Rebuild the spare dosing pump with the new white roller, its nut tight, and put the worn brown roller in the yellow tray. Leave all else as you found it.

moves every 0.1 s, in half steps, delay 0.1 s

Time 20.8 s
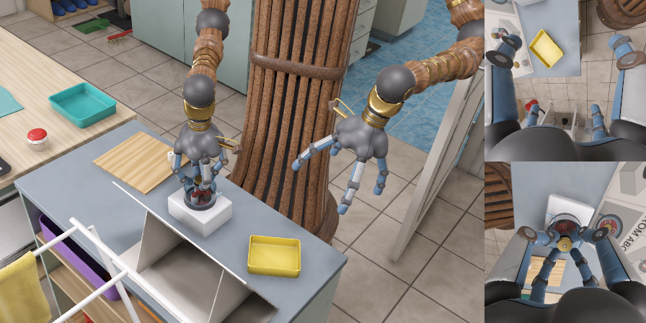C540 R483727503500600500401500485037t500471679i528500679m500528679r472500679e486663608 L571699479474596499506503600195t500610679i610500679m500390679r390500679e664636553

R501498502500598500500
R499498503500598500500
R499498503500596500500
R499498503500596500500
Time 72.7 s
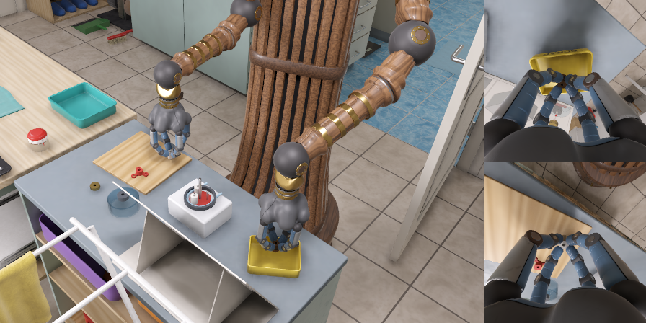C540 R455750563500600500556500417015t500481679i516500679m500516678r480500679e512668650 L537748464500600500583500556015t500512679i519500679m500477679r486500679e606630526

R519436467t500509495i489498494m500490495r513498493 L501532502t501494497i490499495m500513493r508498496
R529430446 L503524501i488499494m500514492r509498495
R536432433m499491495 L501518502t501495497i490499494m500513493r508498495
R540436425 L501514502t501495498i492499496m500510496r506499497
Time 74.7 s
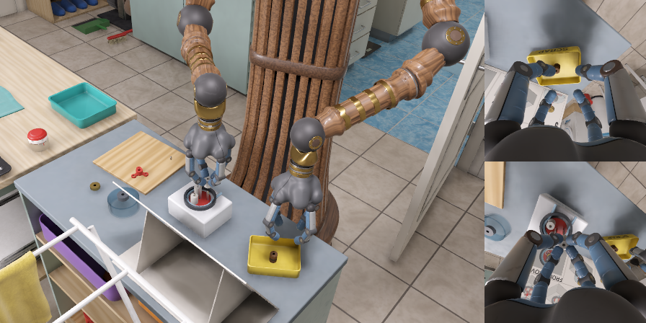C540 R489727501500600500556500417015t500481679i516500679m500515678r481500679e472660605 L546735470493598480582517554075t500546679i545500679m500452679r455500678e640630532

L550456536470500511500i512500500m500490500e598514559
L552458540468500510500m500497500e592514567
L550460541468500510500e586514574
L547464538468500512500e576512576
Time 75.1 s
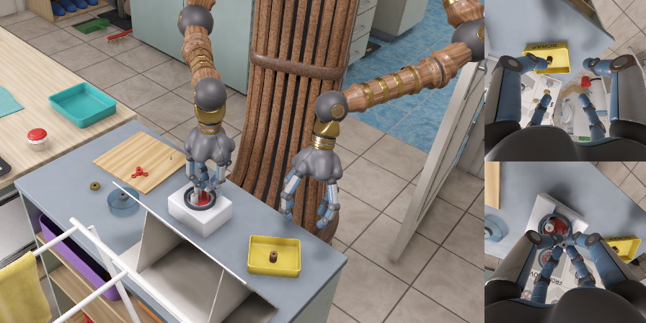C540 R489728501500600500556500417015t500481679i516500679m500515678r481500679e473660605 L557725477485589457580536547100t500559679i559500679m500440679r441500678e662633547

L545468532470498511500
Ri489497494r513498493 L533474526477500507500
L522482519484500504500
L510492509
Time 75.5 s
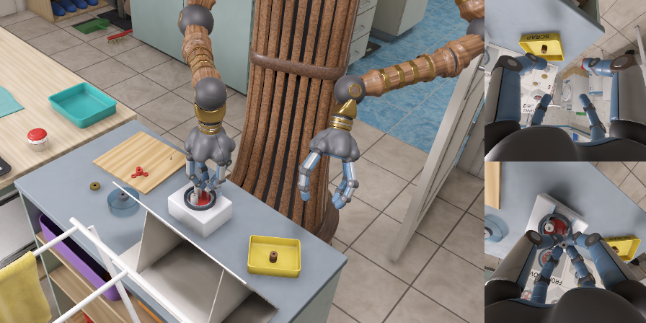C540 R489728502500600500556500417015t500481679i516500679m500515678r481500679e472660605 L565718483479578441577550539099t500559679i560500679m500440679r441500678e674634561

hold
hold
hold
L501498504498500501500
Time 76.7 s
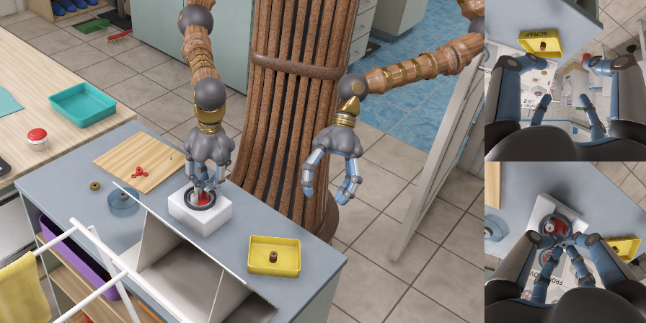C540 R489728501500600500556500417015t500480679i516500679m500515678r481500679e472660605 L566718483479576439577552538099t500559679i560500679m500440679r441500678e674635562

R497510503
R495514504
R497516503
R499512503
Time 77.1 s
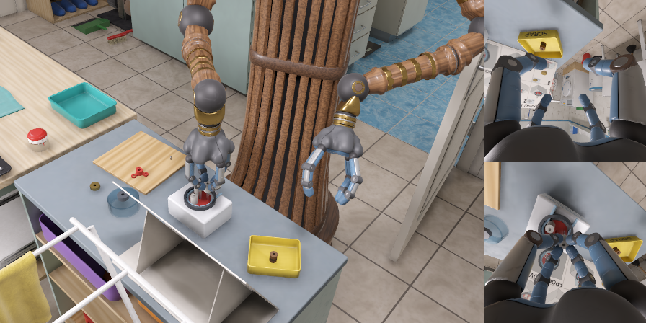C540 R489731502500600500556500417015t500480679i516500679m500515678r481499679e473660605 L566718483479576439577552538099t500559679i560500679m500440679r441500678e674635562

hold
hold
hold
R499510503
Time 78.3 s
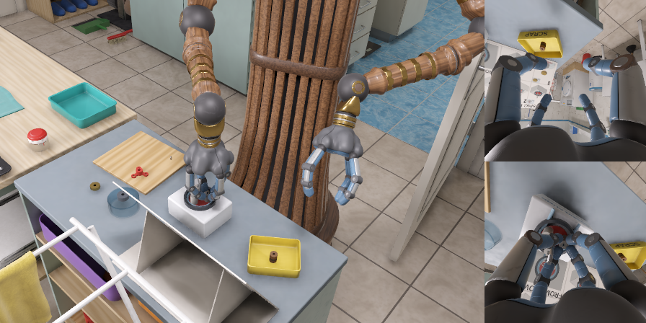C540 R489739501500600500556500417016t500480679i516500679m500515679r480500679e473660605 L566718483479576439577552538099t500559679i560500679m500440679r441500678e674635562

R507500502t500498500i502500500m500502500r498500500
R509500501i503500500m500503500r498500500
R509500501t500495499i508500500m500508500r495500499
R507500502t500490499i513500500m500514501r489500499
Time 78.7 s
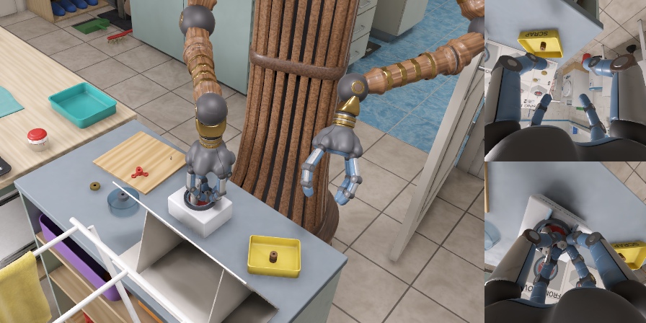C540 R490739501500600500556500417022t500476680i518500679m500518678r476499680e474660604 L566718483479576439577552538099t500559679i560500679m500440679r441500678e674635562

R507498502t500489498m500512500r489501498
Rt500494499r493501499
Rt500501500r499500500
Rr502500501
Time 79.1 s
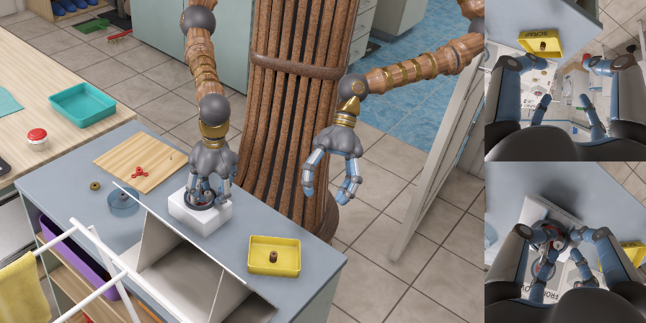C540 R492739501500600500556500417045t500466678i530500679m500530678r466500678e474660604 L566718483479576439577552538099t500559679i560500679m500440679r441500678e674635562

hold
hold
hold
R499482503
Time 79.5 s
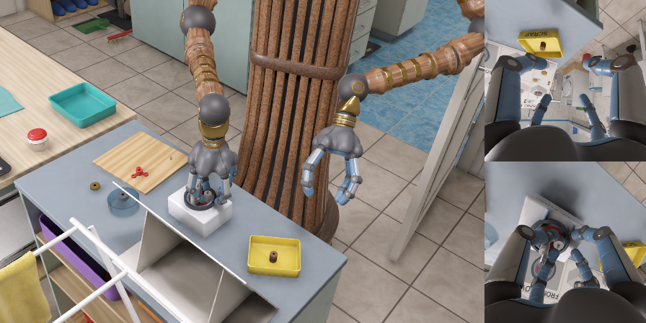C540 R492739501500600500556500417042t500469679i531500679m500531678r468500679e474660604 L566718483479576439577552538099t500559679i560500679m500440679r441500678e674635562

R499462503
R499444503
R497434503t500501500i499500499m500499500r502500500
R492434507500498500500t500502499i495500498m500497499r504500498
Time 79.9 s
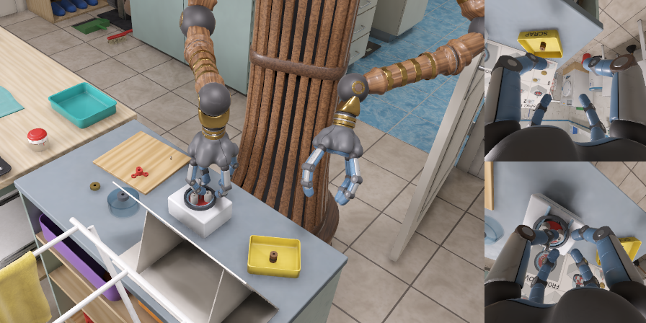C540 R492728501500600499556499417042t500469679i530500679m500531678r469500679e474660605 L566718483479576439577552538099t500559679i560500679m500440679r441500678e674635562

R484440515500494500500t500501500i499500500m500499500r501500500
R466454528494486500500t500502499i497500499m500498499r503500499
R446470544488480502500t500504498i494500497m500494497r507500497
R432488556482476505500t500500501i502500501m500501501r499500501
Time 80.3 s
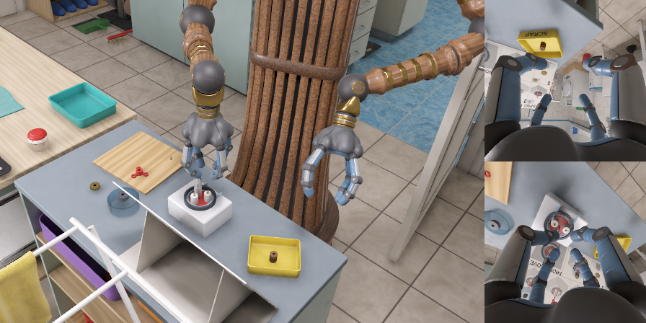C540 R484718506500600494564496423037t500472677i527500677m500528677r473500677e474663614 L566718483479576439577552538099t500559679i560500679m500440679r441500678e674635562

R425502561479472508500
R422514564481470512500
R418522566486470514500
R416530565495470515500
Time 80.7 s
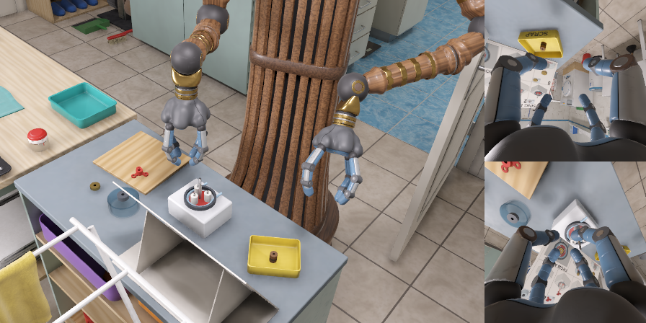C540 R469719517498598481578490438039t500470679i530500679m500529679r470500679e484668630 L566718484479576439577552538099t500559679i560500679m500440679r441500678e674635563

R415536563503470514500
R415540563512470510500
R417544562519470505500
R420548559523472500500
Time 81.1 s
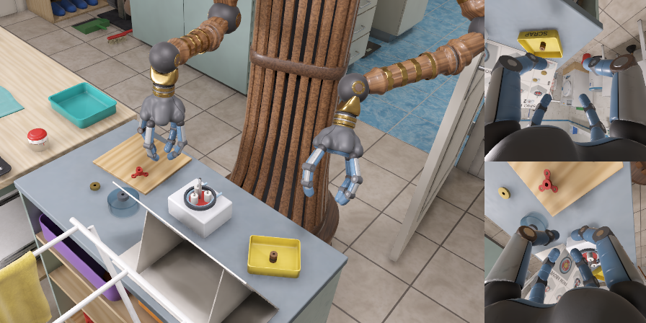C540 R449728532495599486592499461040t500470679i530500679m500530679r470500679e492669638 L566718483479576439577552538099t500559679i560500679m500440679r441500678e674635562

R425550555524474495500
R433552547518476495500 L499498503
R445552540511480496500
R468544527507488497500
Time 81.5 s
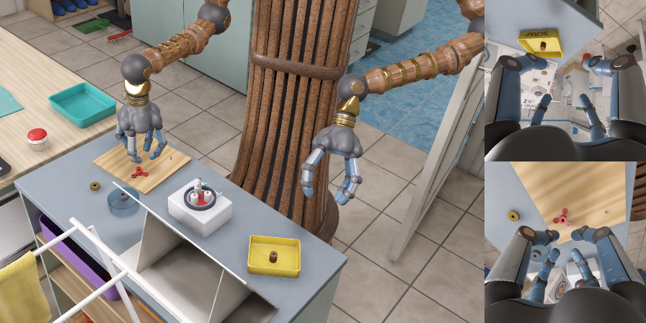C540 R434740542500600499598500479040t500470679i530500679m500530679r470500679e484669635 L566718483479576439577552538099t500559679i560500679m500440679r441500678e674635562

R482532515
R494516507501498502500
hold
hold
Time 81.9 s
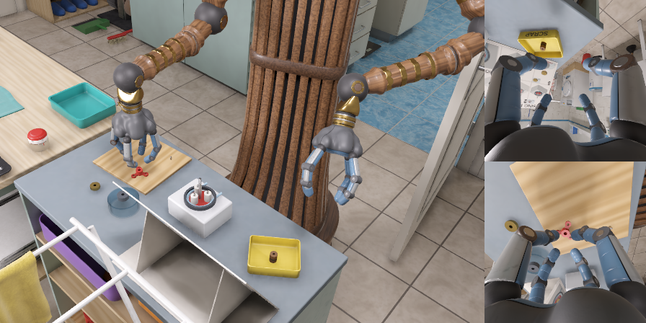C540 R432745544500600501598500482040t500470679i530500679m500530679r470500679e483668634 L566718483479576439577552538099t500559679i560500679m500440679r441500678e674635562

R501500502
hold
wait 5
R500500500
hold
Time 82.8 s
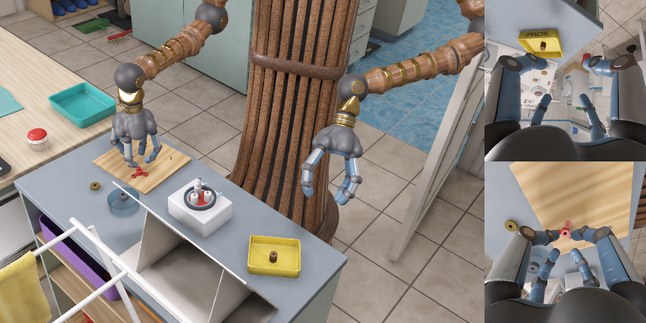C540 R432745544500600501598500481040t500470679i530500679m500530679r470500679e483668634 L566718483479576439577552538099t500559679i560500679m500440679r441500678e674635562

hold
hold
R500516504500506500500
R498532505500512500500
R498542505
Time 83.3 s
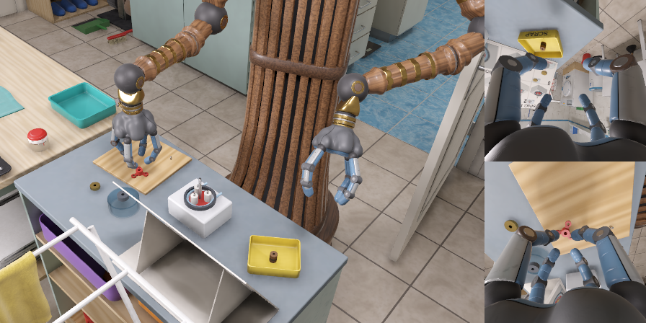C540 R432748544500600501598500478040t500470679i530500679m500530679r470500679e483668634 L566718483479576439577552538099t500559679i560500679m500440679r441500678e674635562

R499542503498504501500
R501536502
R501524502
R499512503500500500500
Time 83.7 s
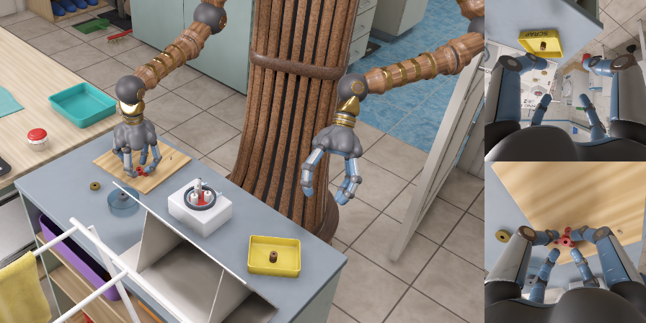C540 R432756544500600501597500475040t500470679i530500679m500530679r470500679e482668634 L566718483479576439577552538099t500559679i560500679m500440679r441500678e674635562

R499502503t500503500i497500500m500497500r503500500
Rt500506500i494500500m500495500r505500500
R501502502r506500500
R499502503t500506500i494500500m500495500r506500500
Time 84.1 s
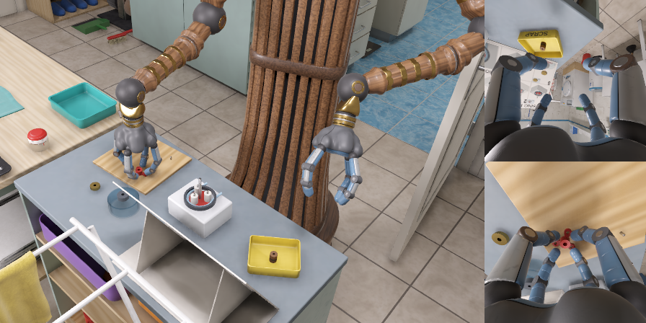C540 R431757544500600501597500475033t500474679i527500679m500526679r473500679e482668633 L566718483479576439577552538099t500559679i560500679m500440679r441500678e674635562

Rt500506500i494500500m500496501r506500500
Rt500500499i494500500m500502501r506500500
Rt500499499i494500499r506500499
Ri493500499r506500499
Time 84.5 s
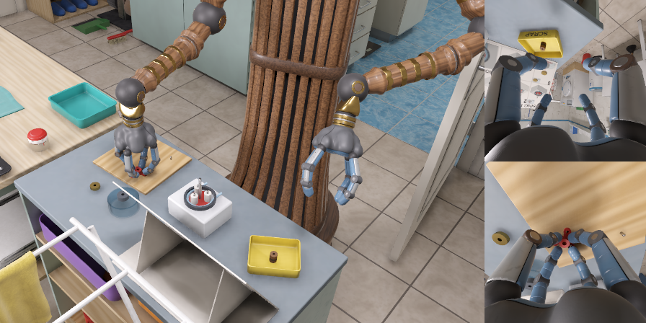C540 R431757544500600501597500475026t500477679i520500680m500523679r480500680e481668633 L566718483479576439577552538099t500559679i560500679m500440679r441500678e674635562

Ri499500500r506500500
R501498502t500503499i495500497m500497499r505500497
R501488502t500506497i491500494m500492496r509500494
R503474501t500507497i488500493m500489495r510500493
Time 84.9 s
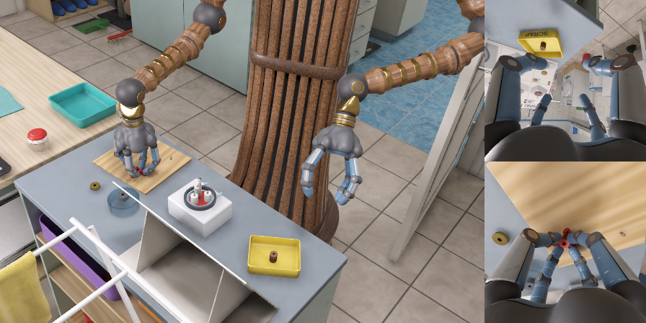C540 R431757544500600501597500475026t500477679i519500680m500523678r482500680e482668633 L566718483479576439577552538099t500559679i560500679m500440679r441500678e674635562

R512458491t500504498i491500495m500494497r508499495
R526448479m500498500
R543442466500498500500t500504498i490499495m500498499r510498495
R556440455i489498494m500496498r511499494
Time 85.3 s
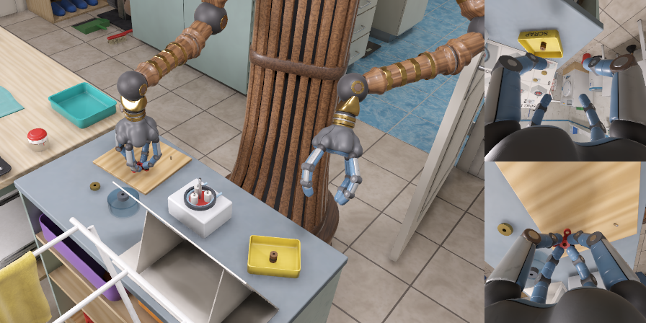C540 R436747541500600500597500475019t500479678i518501679m500518676r482501678e483668633 L566718483479576439577552538099t500559679i560500679m500440679r441500678e674635562

R563442448499496498500t500505498i487498494m500495498r512499494e475496480
R566446444m500495498
R565450447502498499500r512498494
R570452443501496497500t500506497
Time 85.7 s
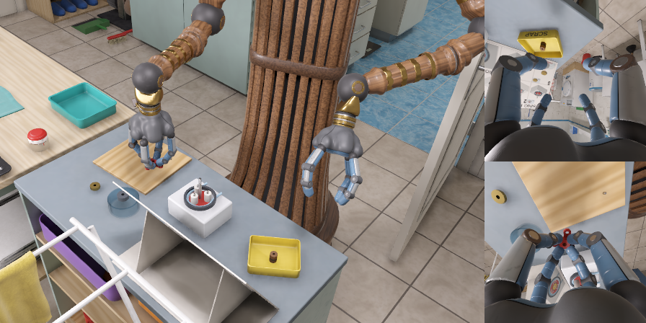C540 R450735529500600500597500477018t500479678i518500679m500517676r483501678e479667628 L566718483479576439577552538099t500559679i560500679m500440679r441500678e674635562

R570454443499496498500
R570456443
R572460442499498498500
R569462441499496498500
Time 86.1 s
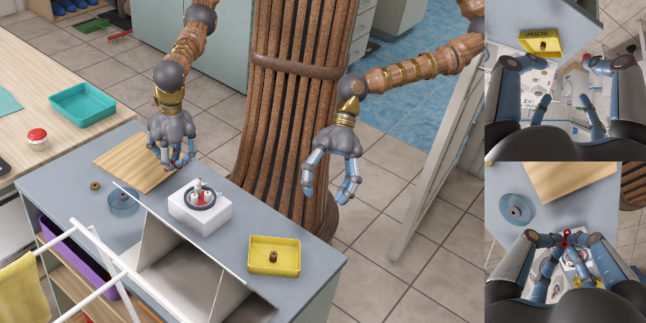C540 R466725516499600501598501479018t500479678i518500679m500517676r482501678e473664618 L566718483479576439577552538099t500559679i560500679m500440679r441500678e674635562

R563468446
R556478455499498498500
R541490467
R524498480
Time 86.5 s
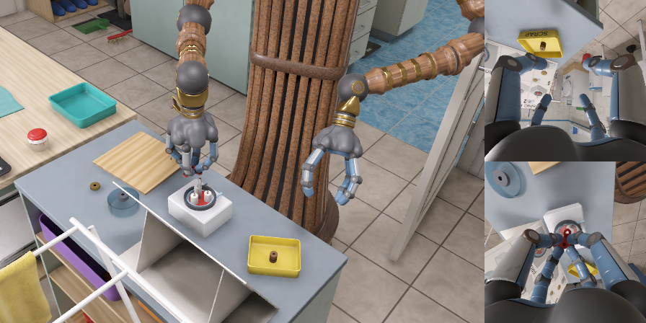C540 R480720505499600501598501482018t500479678i518500679m500517676r482501678e471660607 L566718483479576439577552538099t500559679i560500679m500440679r441500678e674635562

R510500492
Ri488497493m500495497r511498494
hold
R497500503497498499500
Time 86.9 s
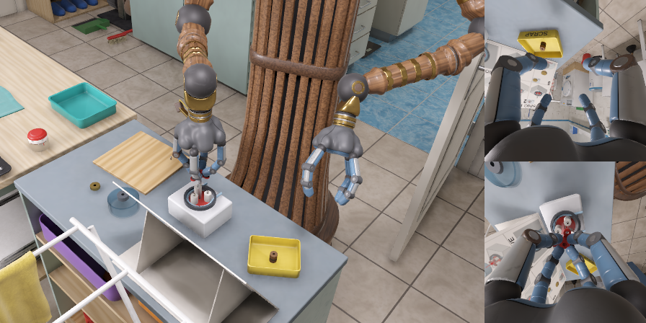C540 R483720503500600501598501482018t500479678i518500679m500516675r482501678e471660606 L566718483479576439577552538099t500559679i560500679m500440679r441500678e674635562

hold
hold
hold
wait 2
R498498505
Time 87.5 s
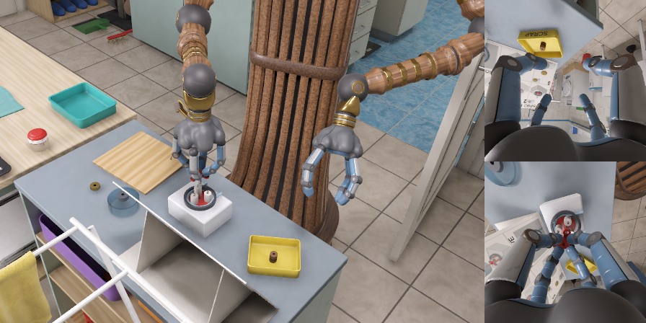C540 R483720503500600500598500482017t500479678i518500679m500516675r482501678e471660606 L566718483479576439577552538099t500559679i560500679m500440679r441500678e674635562

hold
hold
hold
R503506501500502500500
R505514502500504500500
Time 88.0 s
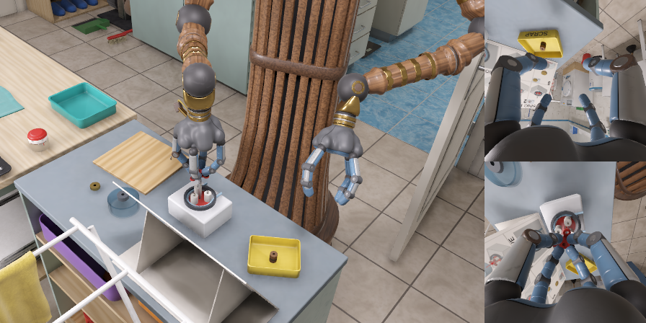C540 R482720503500600500598500482017t500479678i518500679m500516675r482501678e471660606 L566718483479576439577552538099t500559679i560500679m500440679r441500678e674635562

R503516503m499496498r511497495
R501514504
hold
hold
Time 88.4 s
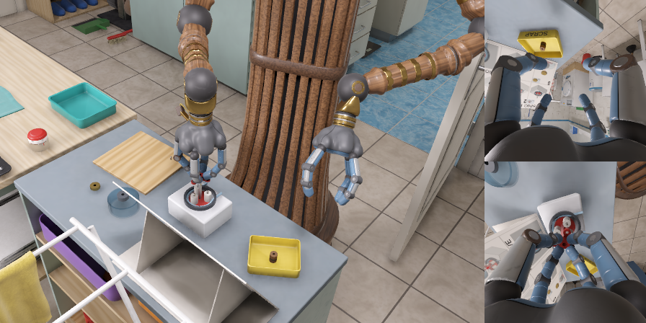C540 R483723503500600500598500481018t500479678i518500679m499516675r482500679e472660607 L566718483479576439577552538099t500559679i560500679m500440679r441500678e674635562

hold
R499512503
R499526503
R499534503
